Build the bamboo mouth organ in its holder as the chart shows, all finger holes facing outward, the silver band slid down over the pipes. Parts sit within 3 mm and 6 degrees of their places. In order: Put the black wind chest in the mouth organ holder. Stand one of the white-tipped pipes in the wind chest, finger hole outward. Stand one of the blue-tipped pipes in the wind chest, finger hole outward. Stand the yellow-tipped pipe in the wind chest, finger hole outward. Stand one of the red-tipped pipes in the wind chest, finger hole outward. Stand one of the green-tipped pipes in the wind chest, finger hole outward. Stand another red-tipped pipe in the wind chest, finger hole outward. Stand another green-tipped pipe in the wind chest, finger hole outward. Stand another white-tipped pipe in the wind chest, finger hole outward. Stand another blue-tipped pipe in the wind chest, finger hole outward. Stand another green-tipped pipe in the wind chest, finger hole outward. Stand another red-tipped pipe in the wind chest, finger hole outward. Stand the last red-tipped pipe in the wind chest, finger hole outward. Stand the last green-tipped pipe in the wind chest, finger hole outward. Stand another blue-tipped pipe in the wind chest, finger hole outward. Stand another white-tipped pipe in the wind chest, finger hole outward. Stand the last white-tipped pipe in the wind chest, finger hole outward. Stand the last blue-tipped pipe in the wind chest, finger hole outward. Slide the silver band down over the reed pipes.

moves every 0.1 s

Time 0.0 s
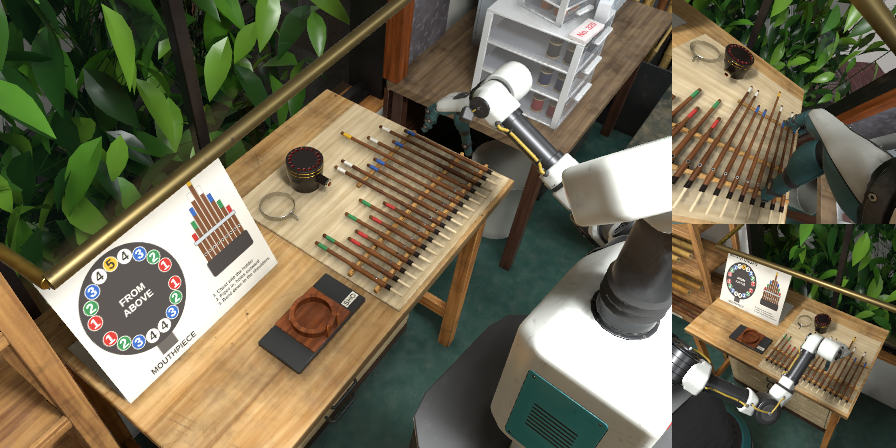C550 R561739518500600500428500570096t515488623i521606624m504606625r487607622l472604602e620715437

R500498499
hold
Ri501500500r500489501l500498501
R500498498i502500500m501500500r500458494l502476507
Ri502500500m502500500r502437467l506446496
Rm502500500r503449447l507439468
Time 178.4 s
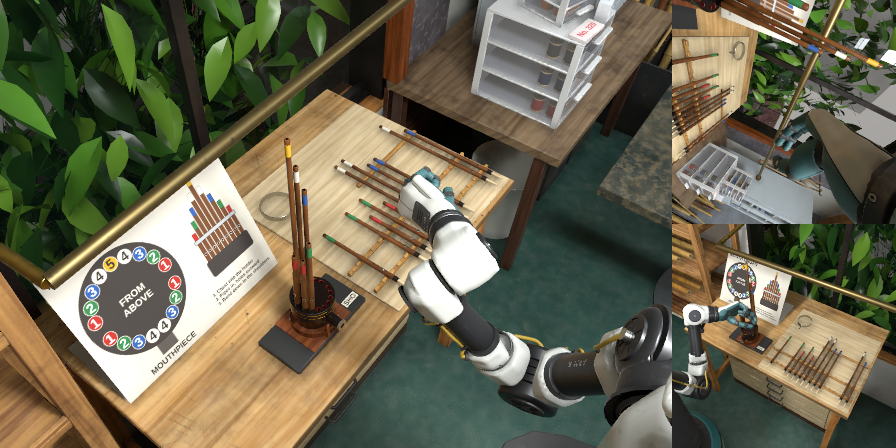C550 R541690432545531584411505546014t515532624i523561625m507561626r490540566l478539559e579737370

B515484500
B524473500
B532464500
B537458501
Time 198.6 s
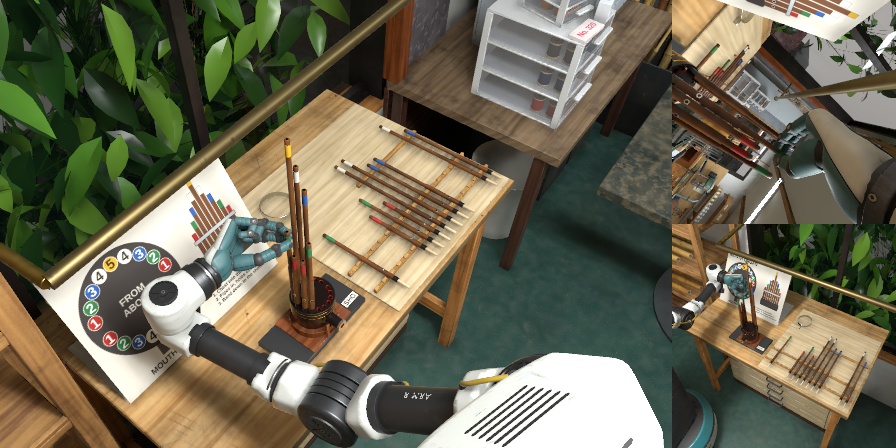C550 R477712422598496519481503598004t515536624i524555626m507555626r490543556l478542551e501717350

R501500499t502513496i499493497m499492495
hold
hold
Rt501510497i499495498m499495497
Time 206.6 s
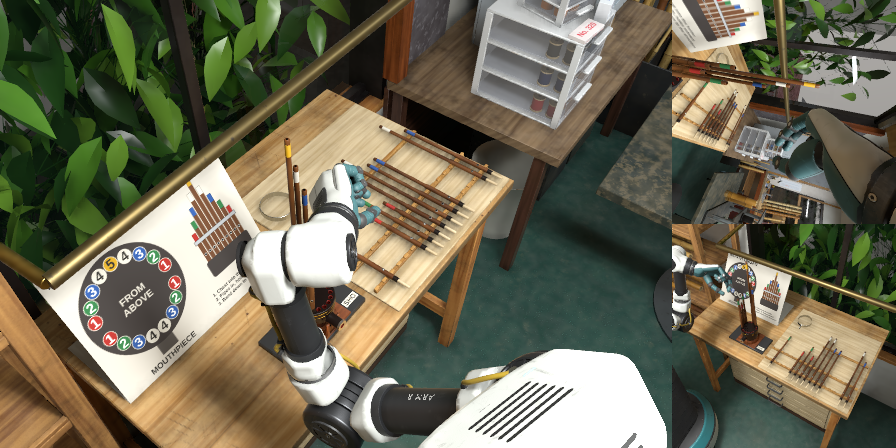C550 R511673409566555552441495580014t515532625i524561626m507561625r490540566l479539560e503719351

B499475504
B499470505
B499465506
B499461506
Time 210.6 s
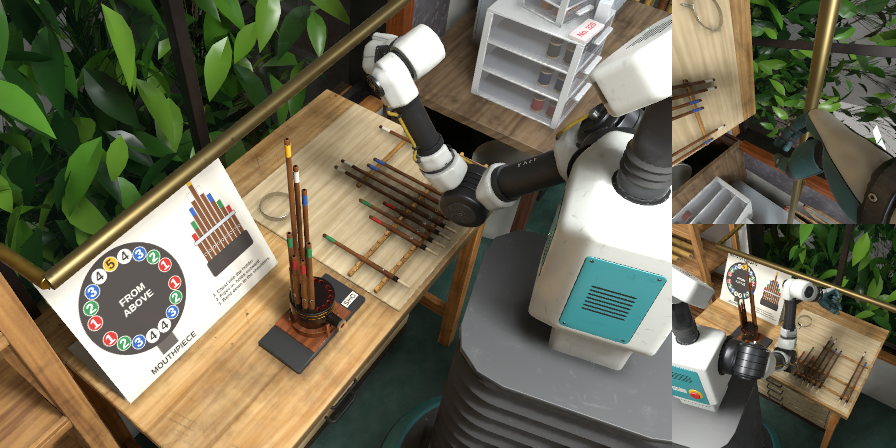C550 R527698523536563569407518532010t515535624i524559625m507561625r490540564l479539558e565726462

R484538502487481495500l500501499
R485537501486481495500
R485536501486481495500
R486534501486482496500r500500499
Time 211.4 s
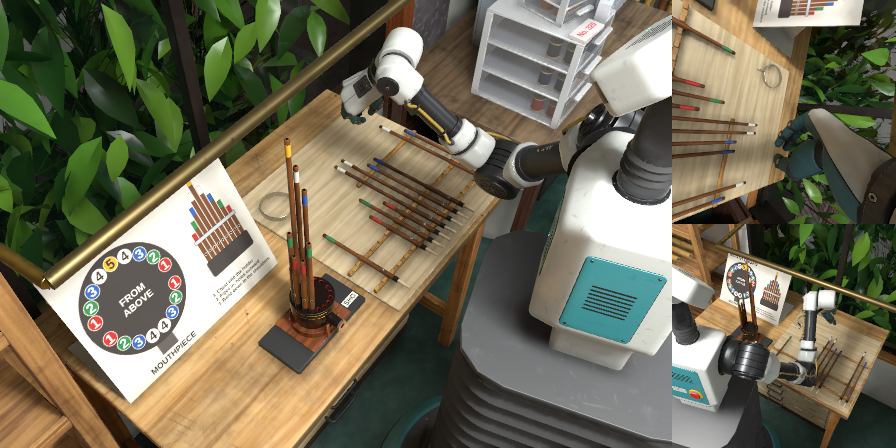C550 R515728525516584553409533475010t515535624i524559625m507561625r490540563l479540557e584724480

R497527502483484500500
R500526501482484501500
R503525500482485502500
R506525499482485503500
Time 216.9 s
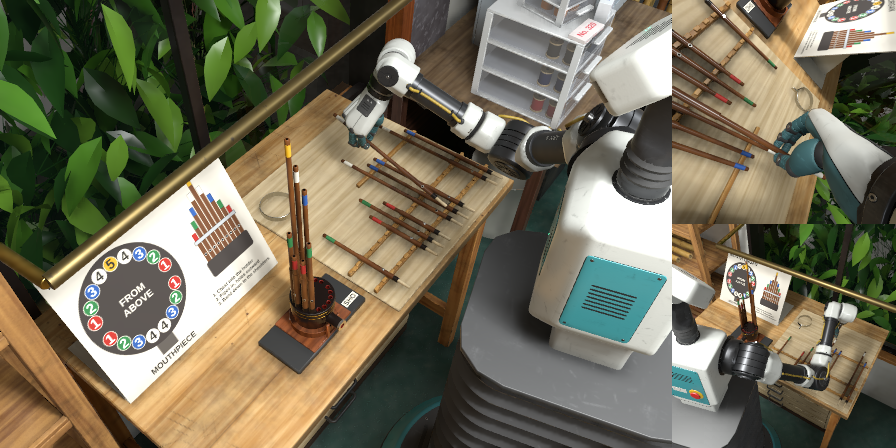C550 R517750530505593537428529437004t515537624i524556626m507556626r490543556l478542551e591721487

R506471497521510497500
R511468495521511498500
R514465492521511500500
R518462490521511502500
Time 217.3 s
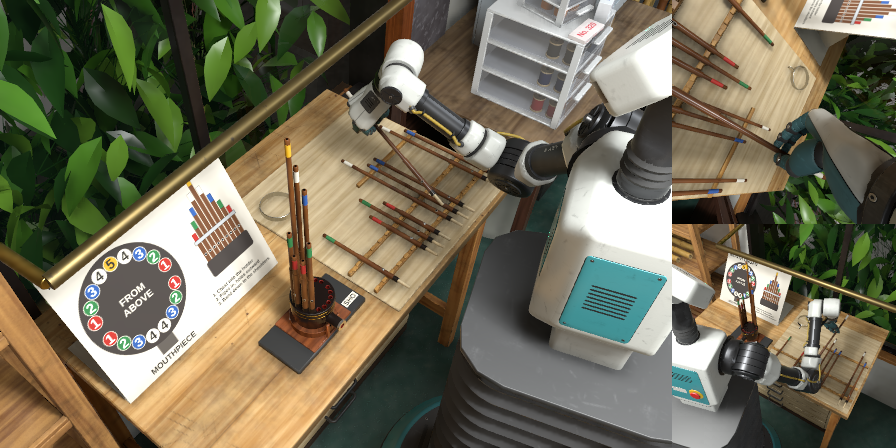C550 R521737530514577562421546461004t515537624i524556626m507556626r490543556l478542551e591726480

R521457490521512503500
R523451490520512504500
R524445491520511505500
R524445494519511506500
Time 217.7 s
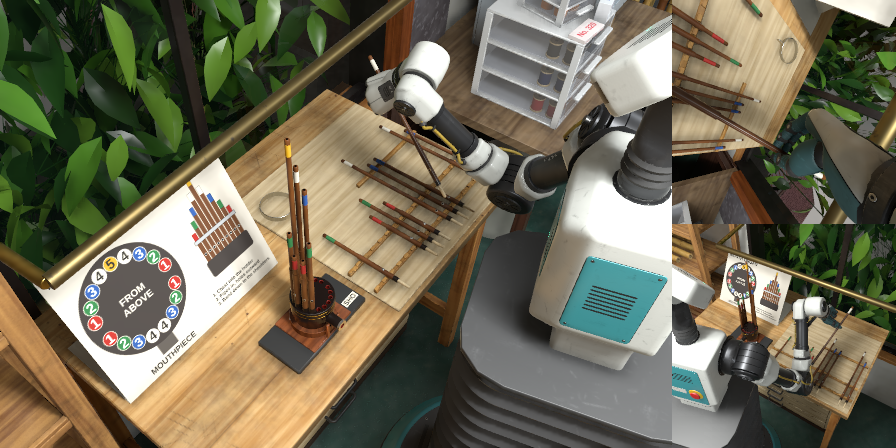C550 R531716527521558579413548489004t515537624i524556626m507556626r490543556l478542551e589731473

R523446497519513506500
R521448498518514506500
R520451498517516506500
R522454497515518505500
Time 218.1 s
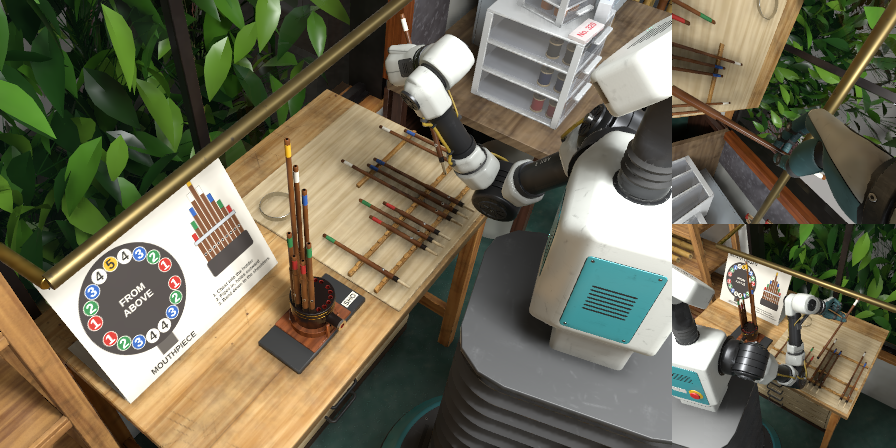C550 R541694526533539586409537518004t515537624i524556626m507556626r490543556l478542551e580730468

R524458495512520504500
R524464493510520503500
R523470492509518503500
R517479493507514502500
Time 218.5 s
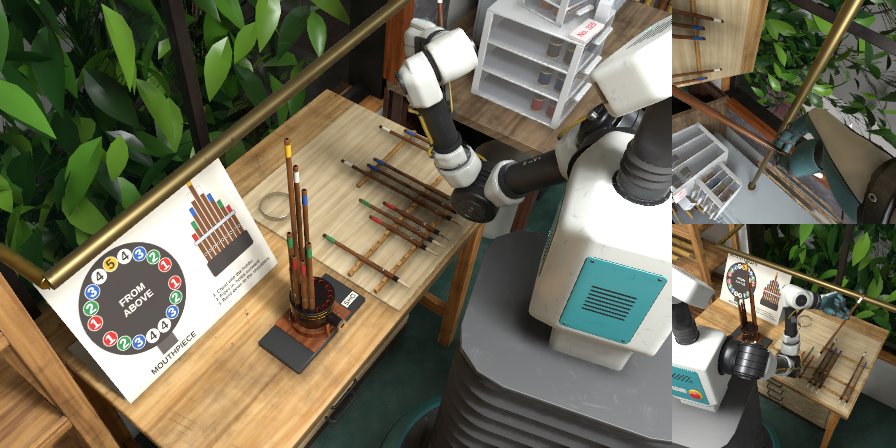C550 R552679524554530579416527547004t515537624i524556626m507556626r490543556l478542551e569727465

R510486494504510501500
R504493496502506500500
hold
R500498499
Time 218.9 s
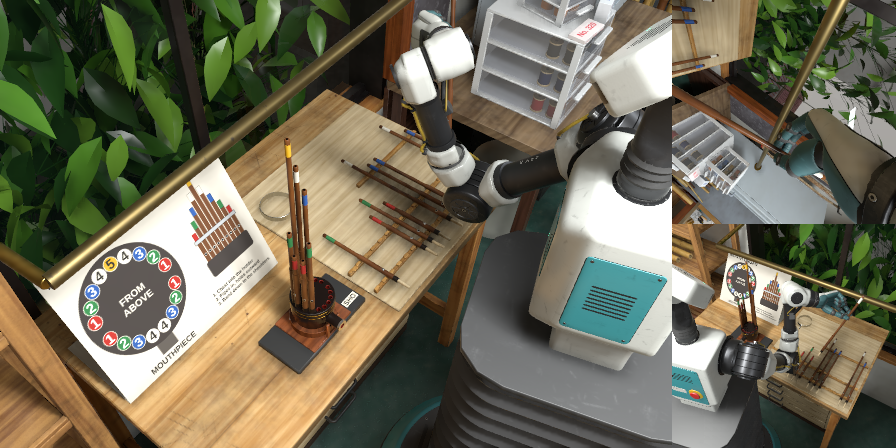C550 R555676522561527574421524556004t515537624i524556626m507556626r490543556l478542551e566726464

hold
hold
B500504499
B501510497
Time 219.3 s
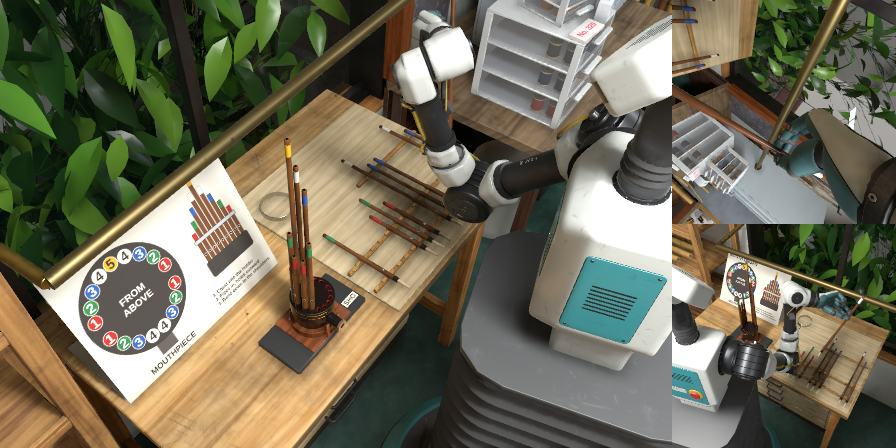C550 R555676522561527574421524556004t515537624i524556626m507556626r490543556l478542551e566726464

B501518495
B502525493
B503533492
B503540490
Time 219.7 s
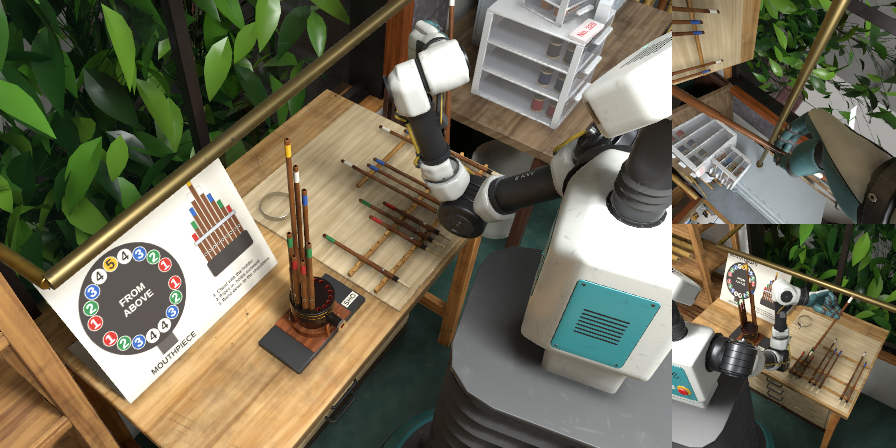C550 R552676512563527573422524558004t515537624i524556626m507556626r490543556l478542551e562726454

B503545488
B504551486
B505555485
Rt503515495 B506561484
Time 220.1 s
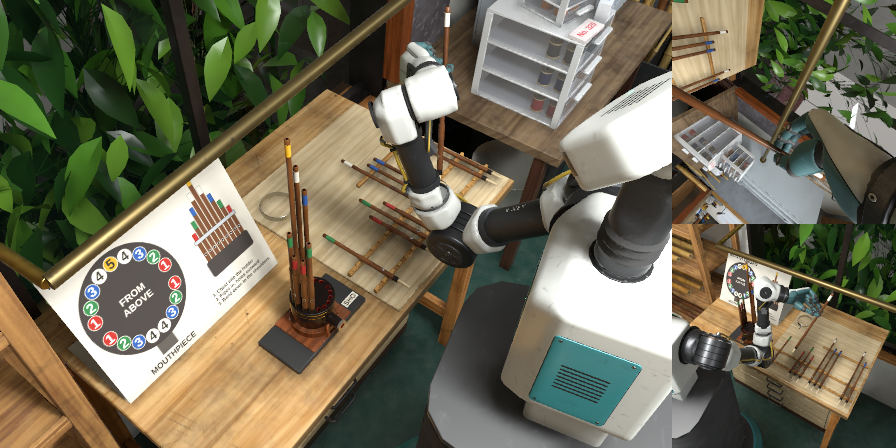C550 R547676493566527570425524561004t515537624i524556626m507556626r490543556l478542551e555726437

B506565483
B506568482
B506570481
B506572481
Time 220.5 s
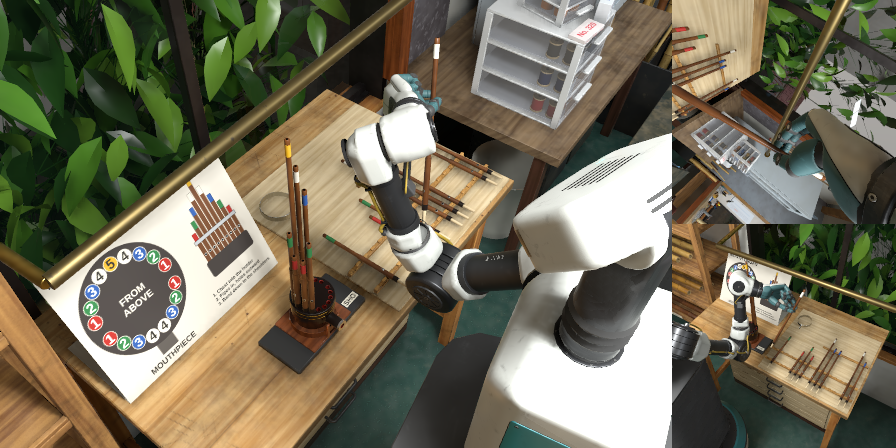C550 R539676469569527567428524565004t516537624i524556626m507556626r490543556l478542551e544726413

B506571481
B506572481
B506571481
B506569481
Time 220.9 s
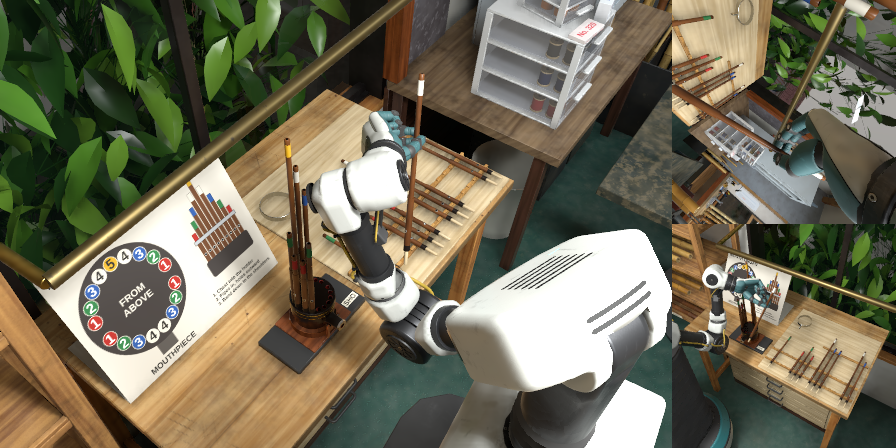C550 R530676444573527562432524569004t516537624i524556626m507556626r490543556l478542551e532726388

B506567482
B506563484
B505559485
B505555485
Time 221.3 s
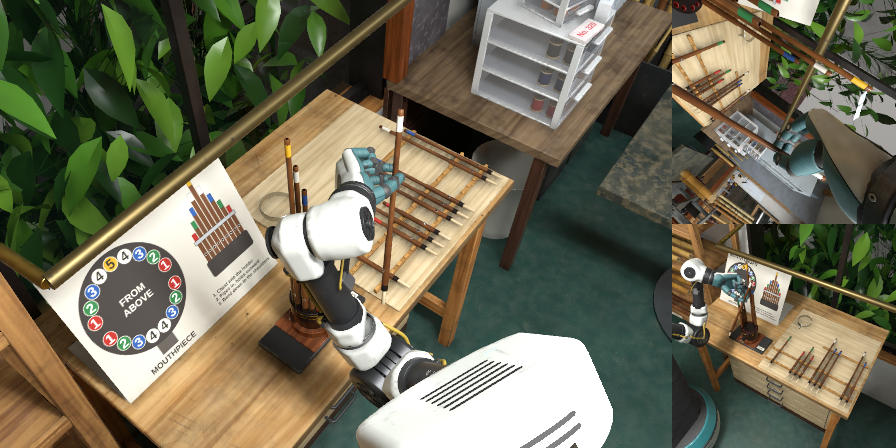C550 R520676424576527559436524573004t516537624i524556626m507556626r490543556l478542551e520726367

B504549487
B503543488
B503536490
B503531492
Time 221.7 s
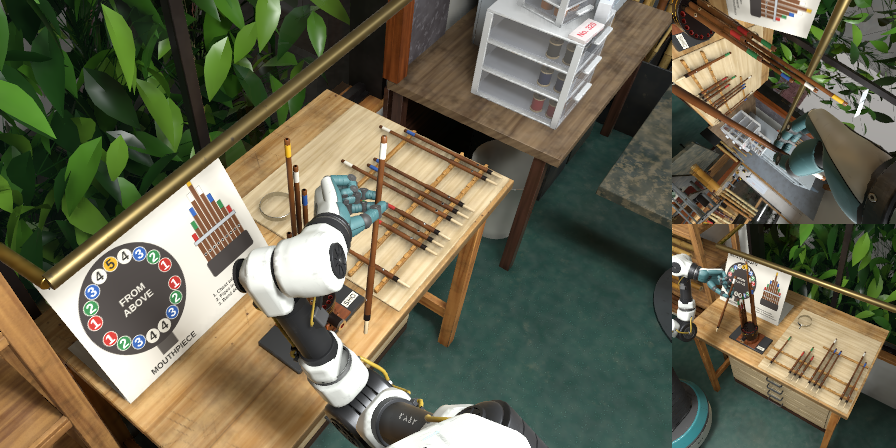C550 R513676410578527556438524575004t516537624i524556626m507556626r490543556l478542551e511726353

B502524494
B501516496
B500508498
hold
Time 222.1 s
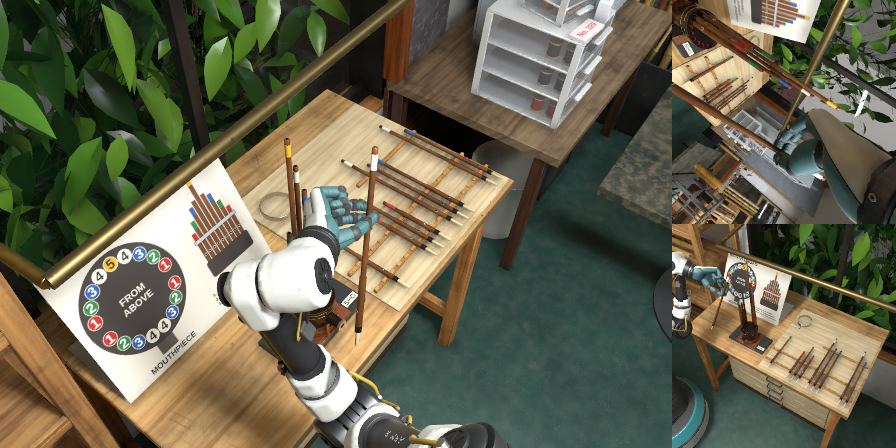C550 R510676405579527555439524575004t516537624i524556626m507556626r490543556l478542551e507726347

hold
hold
hold
hold
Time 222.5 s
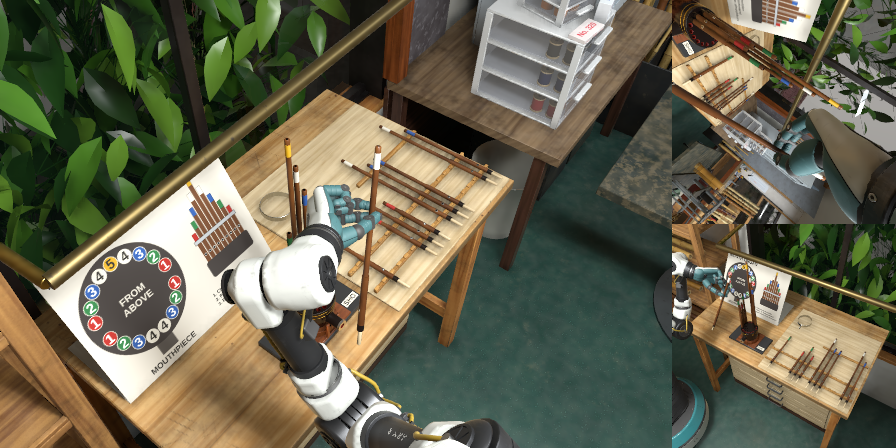C550 R511676406579527555439524575004t516537624i524556626m507556626r490543556l478542551e506726347

hold
hold
hold
R492499502500504500500
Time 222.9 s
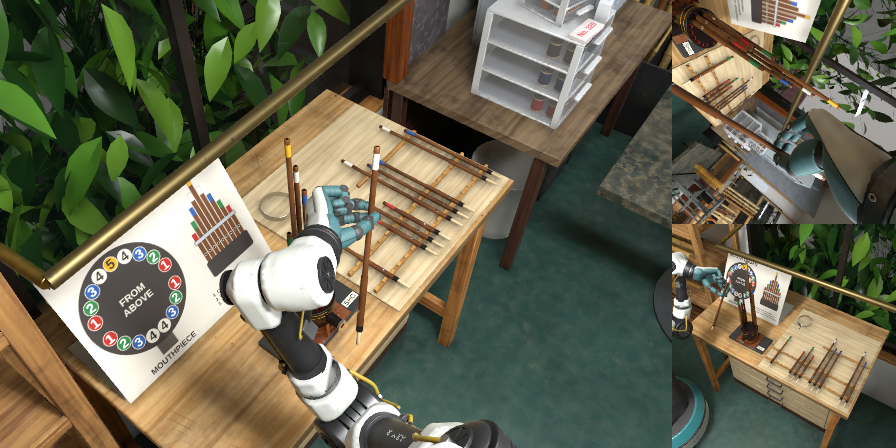C550 R511676406579527555439524576004t516537624i524556626m507556626r490543556l478542551e506726347

R481500504501509500500
R468502505502514500500
R460502505503516499500
R455503504504517498500
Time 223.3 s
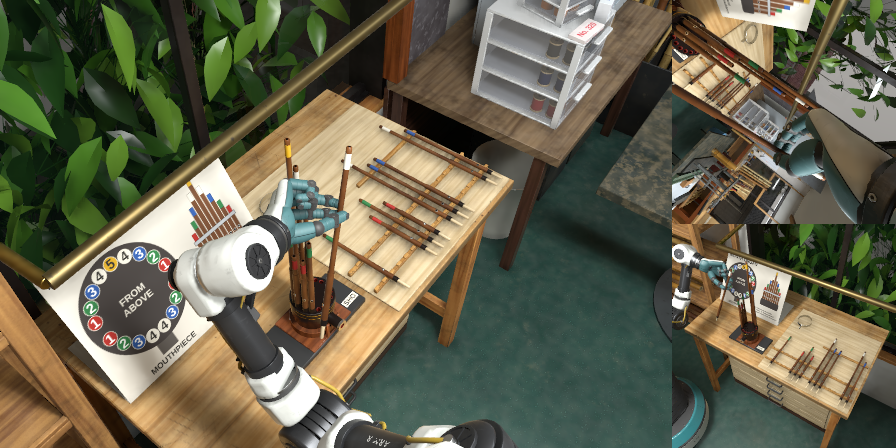C550 R497677408589525538456522587004t516537624i524556626m507556626r490543556l478542551e494722341

R454505502506517497500
R456508503507515496500
R458511506508514495500
R461515507509512495500
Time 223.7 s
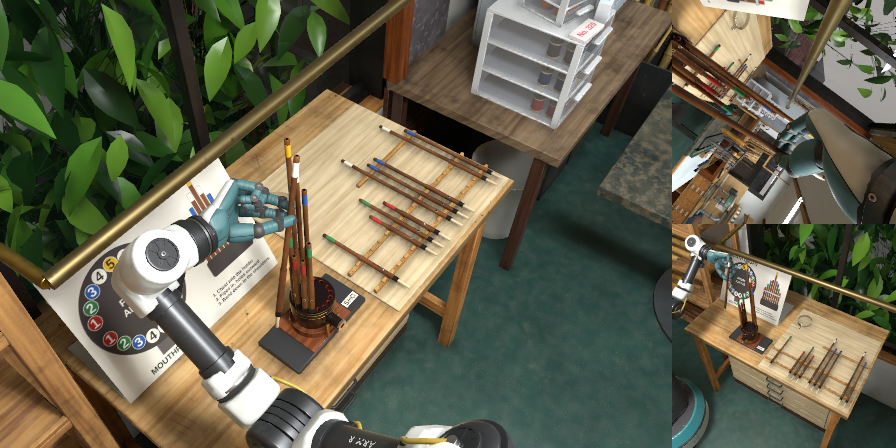C550 R478681409597516519479514597004t516537624i524556626m507556626r490543556l478542551e484715338

R465519508510510495500
R473521510510508495500
R481522512509506496500
R492519512506503497500
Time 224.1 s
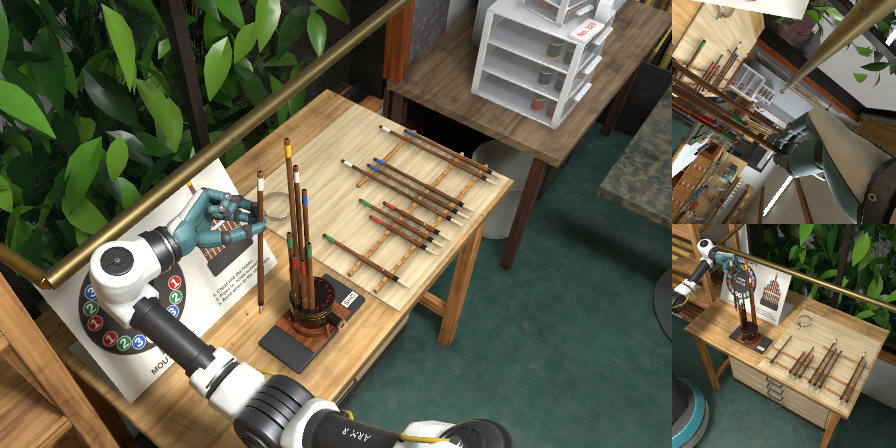C550 R468689413599508510490503599004t516537624i524556626m507556626r490543556l478542551e480710341

R500513510503501499500
R503507506
R502503502501500500500
R501500500
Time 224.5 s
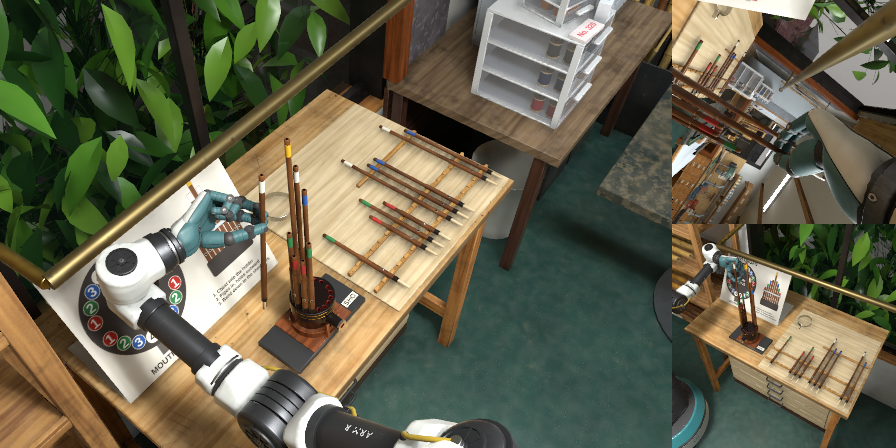C550 R468694417599507509491500600004t516537624i524556626m507556626r490543556l478542551e481709343

hold
hold
Rt501515495i498493498
R501499499
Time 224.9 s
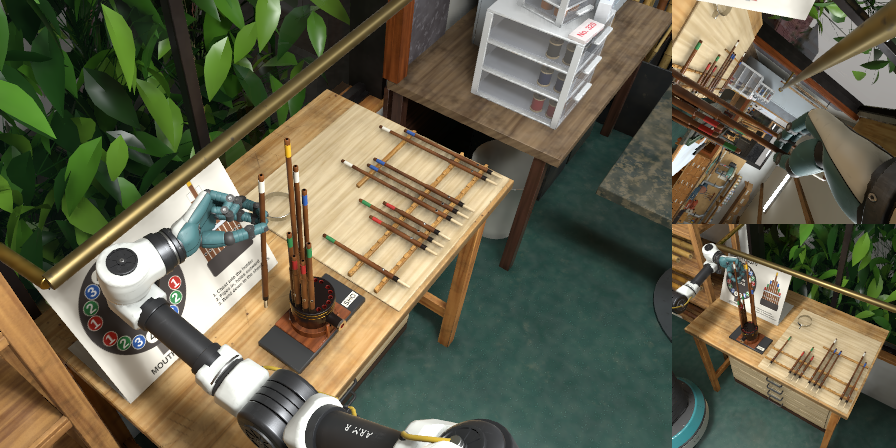C550 R468694417599507509491500600004t516537624i524556626m507556626r490543556l478542551e481710343

R502499505500502498500
R503500511501504496500
R505500515502505495500
R505500516502505494500
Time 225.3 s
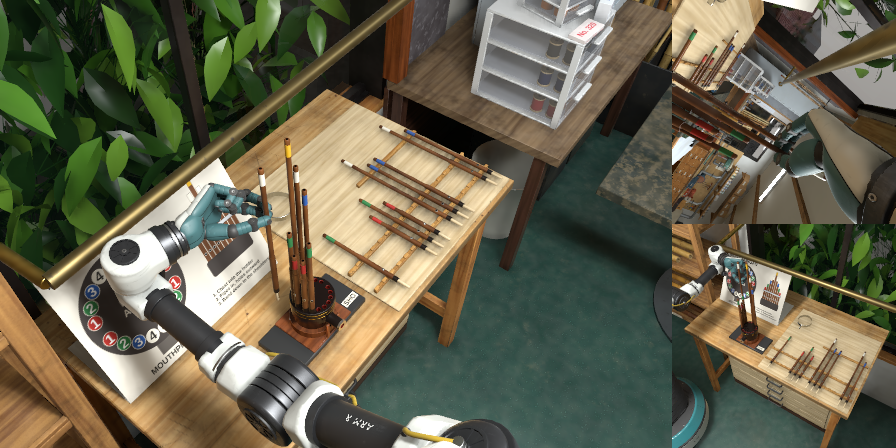C550 R470694422600501504496499600004t515537624i524556626m507556626r490543556l478542551e481706347

R506500516502505494500
R506500514502504495500
R508501508501502497500
R510502502
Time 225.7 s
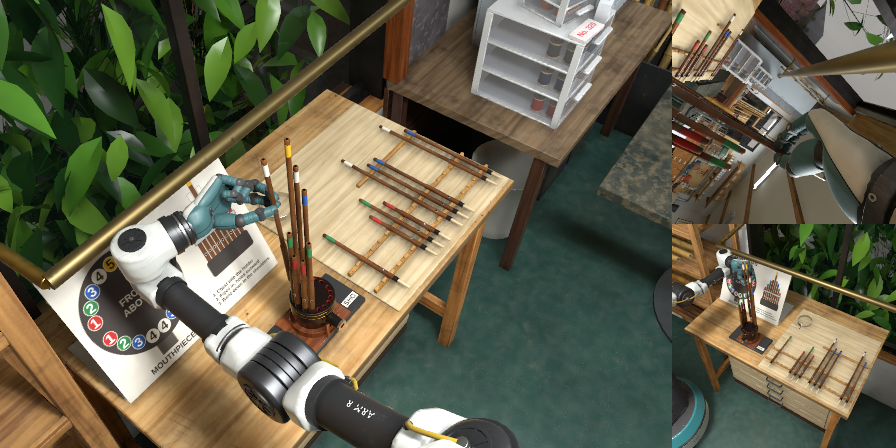C550 R472695428600494498501497600004t515537624i524556626m507556626r490543556l478542551e481700352

R508502499
R504500499
hold
hold
hold
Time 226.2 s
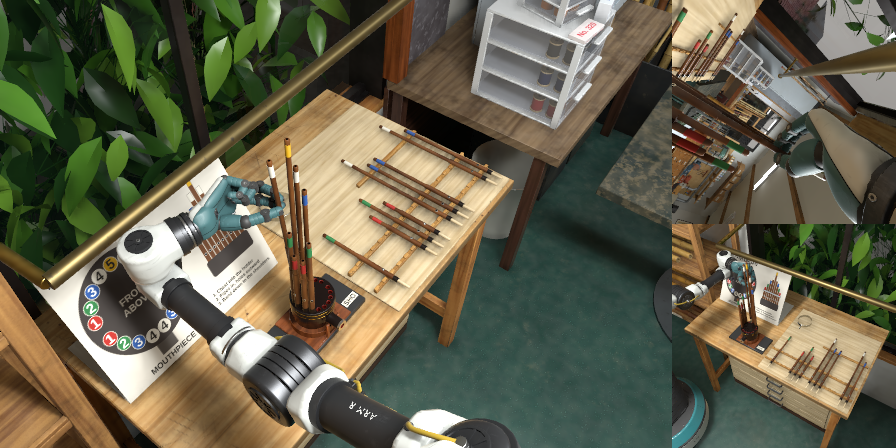C550 R474696428600494499501497600004t515537624i524556626m507556626r490543556l478542551e483702352

R502499498500501501500
R502500498500501502500
R501502499
R501502498
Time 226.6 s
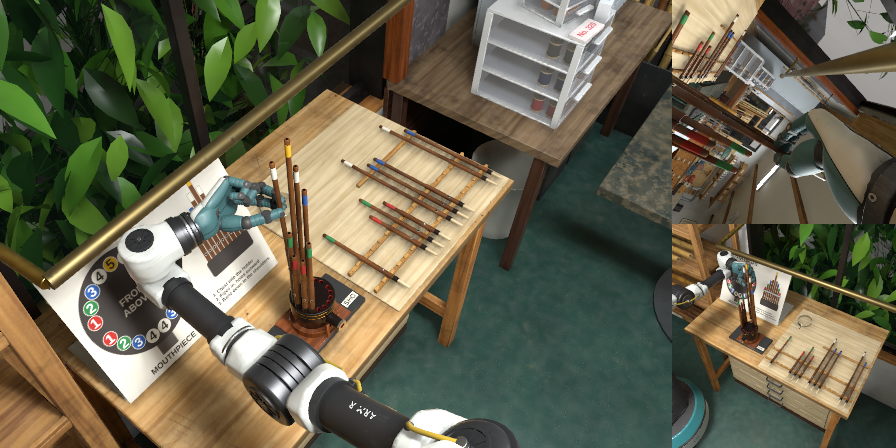C550 R474697428600496498502497600004t515537624i524556626m507556626r490543556l478542551e483702352

R501501498
hold
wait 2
R500499498
R500501498500499501500
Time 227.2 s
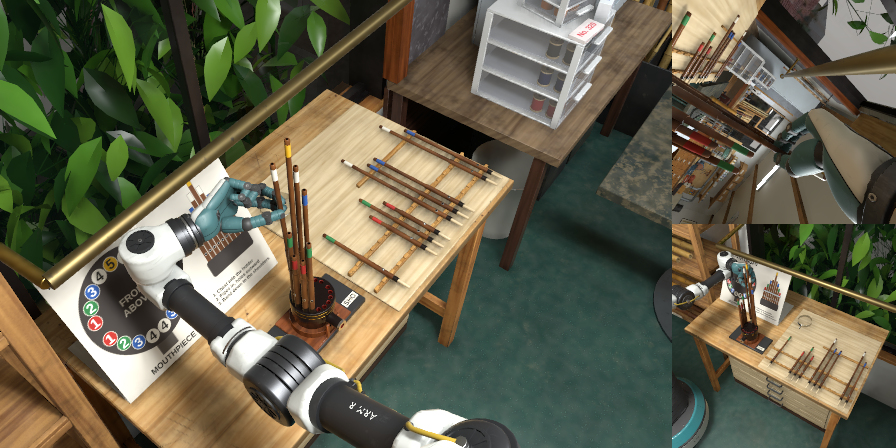C550 R475698428600496498502497600004t515537624i524556626m507556626r490543556l478542551e483702352

R501503498
R503505499500500502500
R504506500499500502500
R505506500499500502500
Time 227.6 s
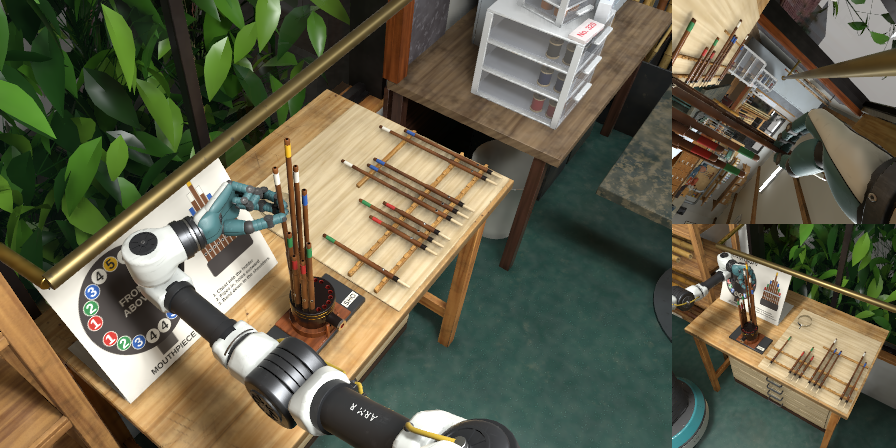C550 R475701428600499499501498600004t515537624i524556626m507556626r490543556l478542551e483704352

R504507500
R502507499500500501500
R501503498
hold
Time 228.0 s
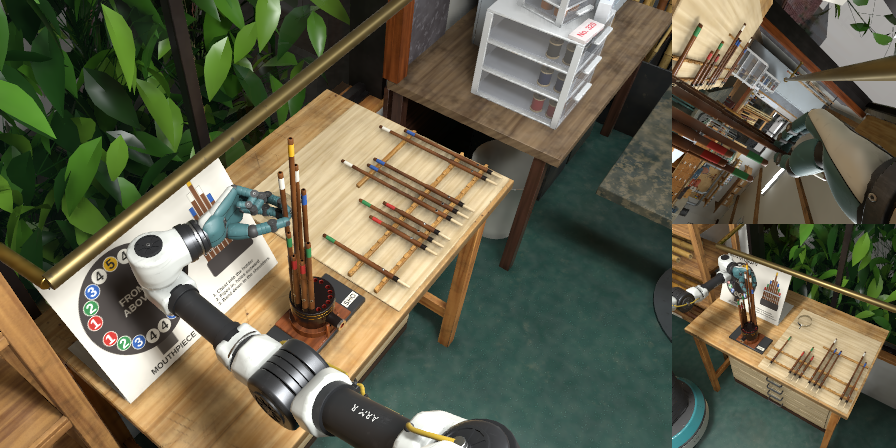C550 R476704429600500499501498600004t515537624i524556626m507556626r490543556l478542551e484705352

hold
Rt502511496i499494498m499495498
Rt501504499i500498499m500498499
Rt500499500i500501500m500501500
Rt500497500i500503500m500503500
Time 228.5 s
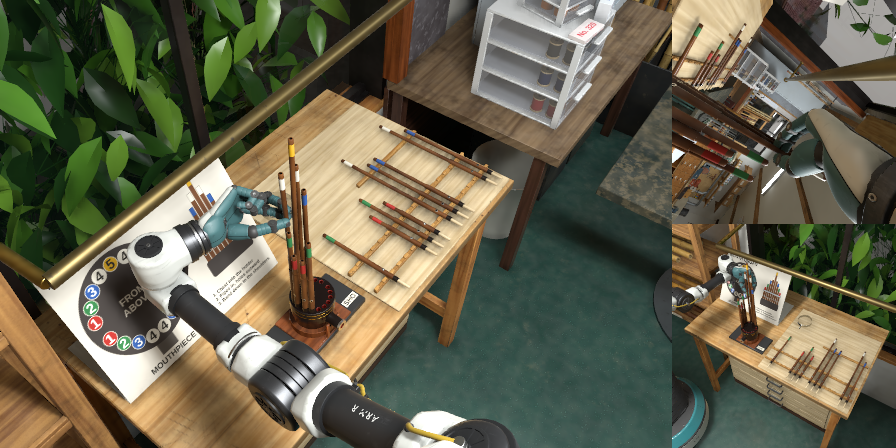C550 R476704428600500499501498600007t515535625i524557626m507557626r490543556l478542551e484705352

Rt500495500i500505500m500505500
hold
Rt500499500i499504500r500498502l500499502
Ri499501500r500499504l500499503
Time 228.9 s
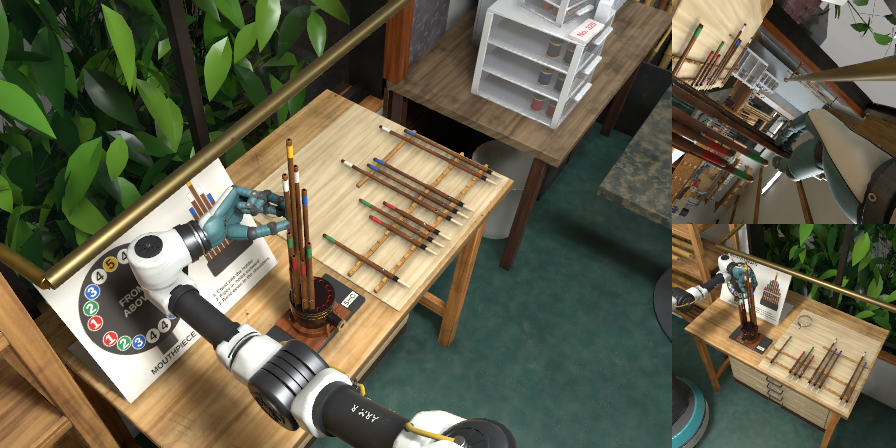C550 R476704428600500499501498600015t515532625i524562626m507562626r490542557l478541552e484705352

Rm499500500r500497505l501497504
Rr500499506l501499505
Rr500500504l500500503
Rr500501503l500500503
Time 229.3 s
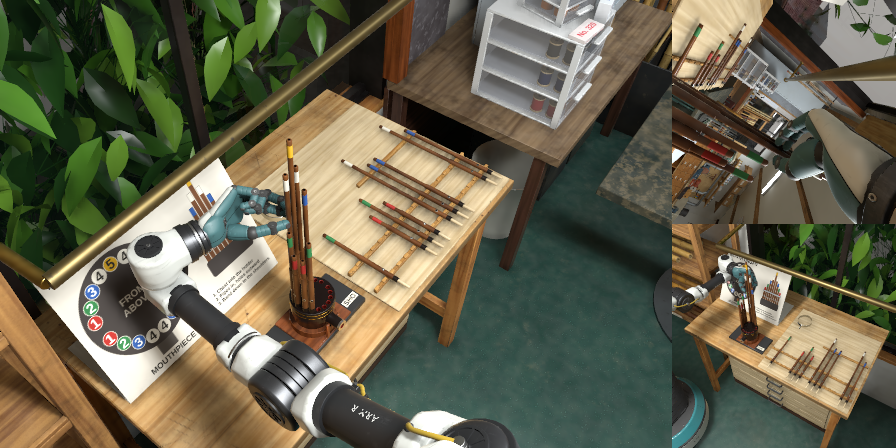C550 R476704428600500499501498600014t515533625i524562626m506562626r490541563l478540557e484705352

Rr500500502
R499498498i500499499m500499499r500500502
R489498497500500501500l501500501
R480496494500500502500r500499501
R481490485500500505500
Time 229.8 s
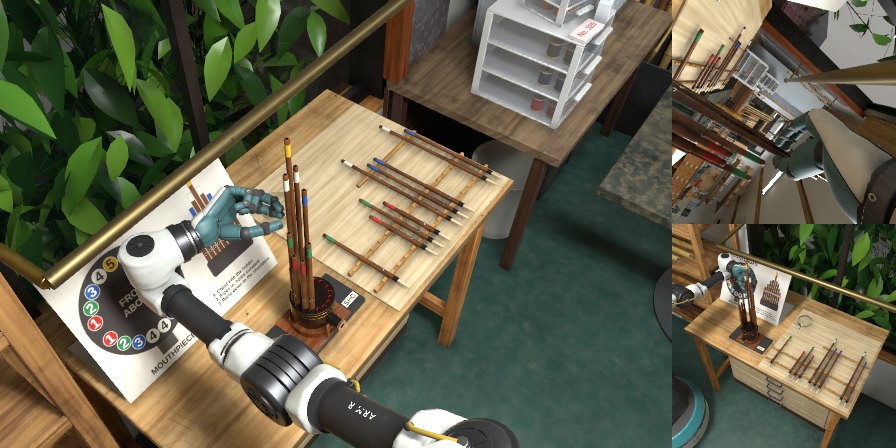C550 R472704428600501499501499600013t515533625i523561625m506561625r490541565l479539559e481700352

R488486476500499508500l500500501
R498482472500498509500
R505481471499497509500
R511480472498496509500
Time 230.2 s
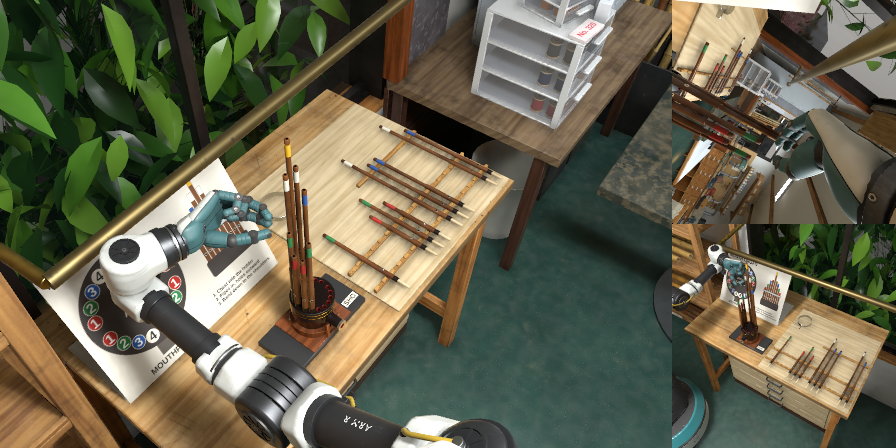C550 R469699419599512501499499600013t515533625i523561625m506561625r490540566l479539560e481707345

R515479472498496509500
R521478474498495509500
R525477475498493509500
R530476477498492509500
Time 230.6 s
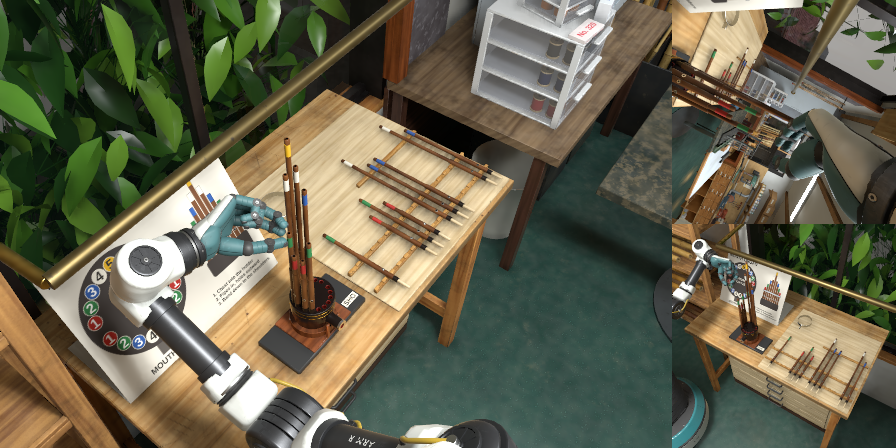C550 R478690407596528509490502599013t515533625i523561625m506561625r490540566l479539560e484716338

R535474480498490509500
R538473485498488509500
R541472488499485510500
R540473490501484510500
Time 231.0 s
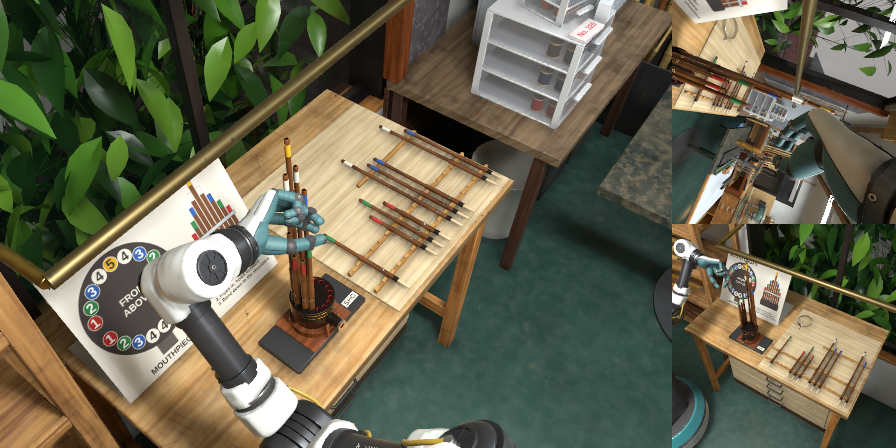C550 R494680402587541525471502596013t515533625i523561625m506561625r490540566l479539560e489721337

R537474490502485509500
R527480492501488506500
R515487495501491503500
R506494497
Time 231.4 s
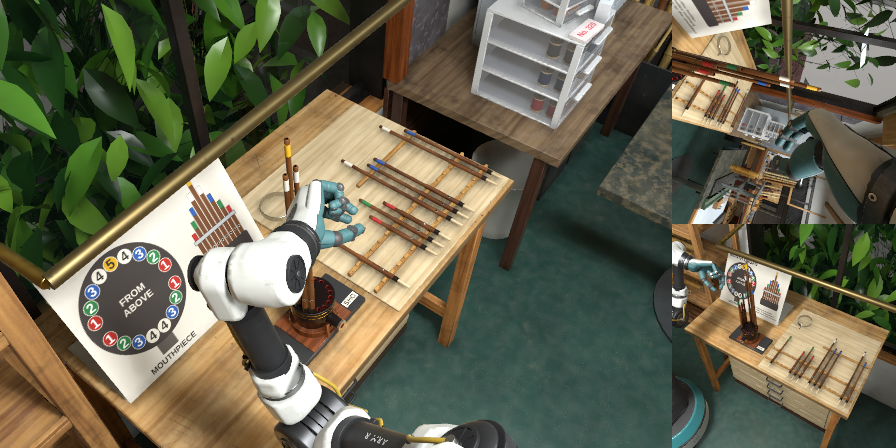C550 R505673400577549542454497589013t515533625i523561625m506561625r490540566l479539560e493720343

hold
hold
hold
B500499500
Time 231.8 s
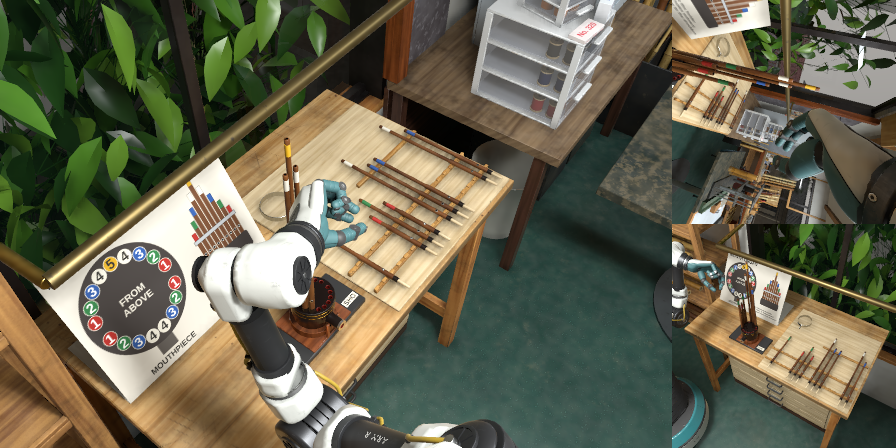C550 R505673400576549542453497588013t515533625i523561625m506561625r490540566l479539560e493720343

B500497501
B499493502
B499488502
B499484503
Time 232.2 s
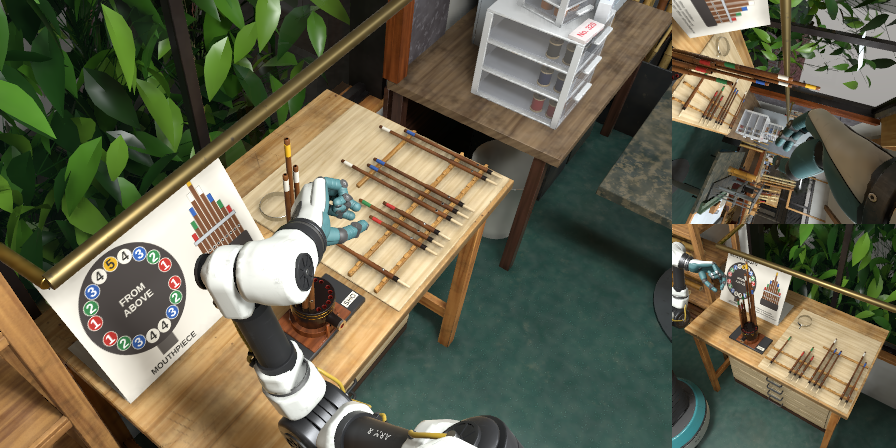C550 R506672402576549543453497588013t515533625i523561625m506561625r490540566l479539560e495720345

B498480504
B498477505
B498473506
B498470507
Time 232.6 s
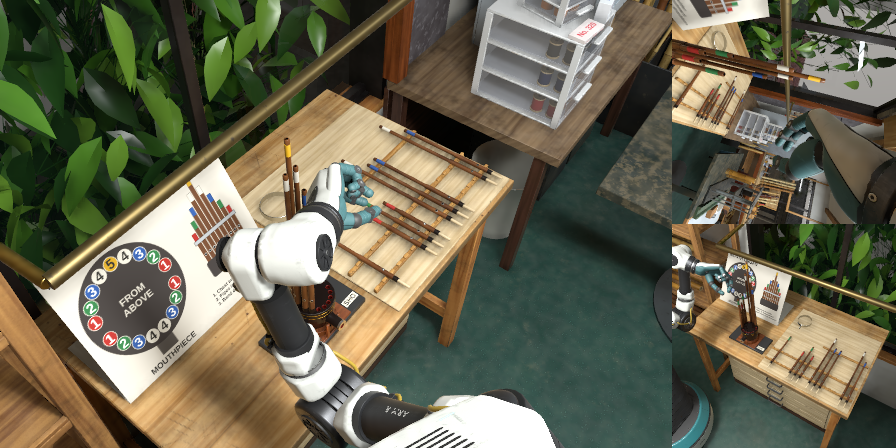C550 R511673409576549544452497587013t515533625i523561625m506561625r490540566l479539560e501720352

B497466508
B497464508
B497460509
B497458509
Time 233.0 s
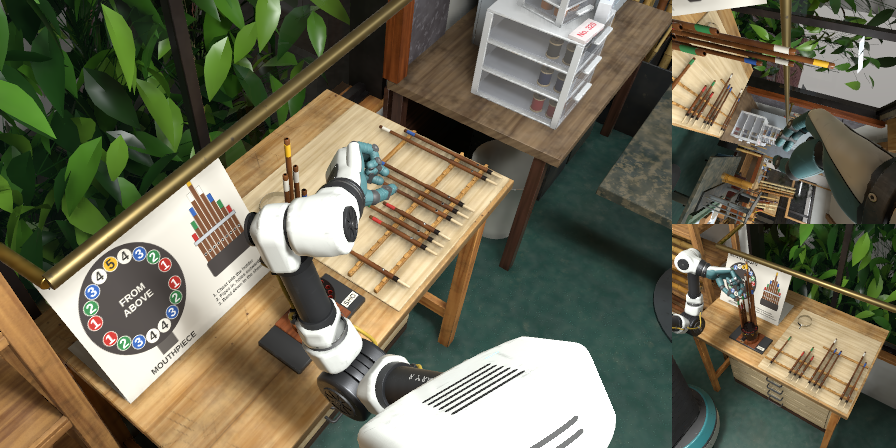C550 R518673421575549546449497586013t515533625i523561625m506561625r490540566l479539560e509720364

B497454510
B496452510
B496451511
B496448512
